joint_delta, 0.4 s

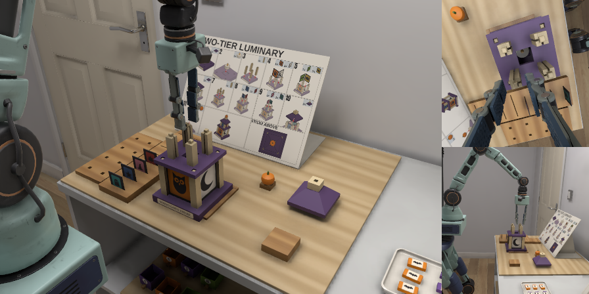R joints -13 23 -8 107 4 51 -86, 488 50 1009, 0 0 -100, -100 2 0, 34. Torso joints 389. Base. Camera -156 -507 1447, 69 50 -53, 57 -82 -3

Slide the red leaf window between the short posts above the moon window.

R472483473485507534647500 B500500500
